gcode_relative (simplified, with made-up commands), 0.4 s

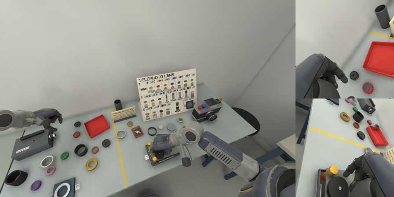R 340 -97 75, 1 0 -100, 23 97 0, 33, tips 16 14 124, 15 79 125, 6 44 74, -10 40 66, -21 39 59. L 483 399 192, 0 0 -100, -99 17 0, 16, tips 15 -25 125, 15 -68 126, 6 -43 74, -10 -40 66, -22 -39 59. Base. Camera 114 -8 702, 70 -8 -71, -11 -99 0

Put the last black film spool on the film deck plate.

T1 G91 G1 X-0.1 Y-0.1 Z14.1 A0.0 B0.0 C0.0 S34.6
T1 M100 (thumb) -0.3 -7.2 0.1
T1 M100 (index) -0.3 6.6 0.0
T1 M100 (middle) 0.0 0.1 2.8
T1 M100 (ring) 0.0 0.0 2.5
T1 M100 (little) 0.0 -0.5 2.0
T2 G91 G1 X0.0 Y0.0 Z0.0 A0.0 B0.0 C0.0 S15.8
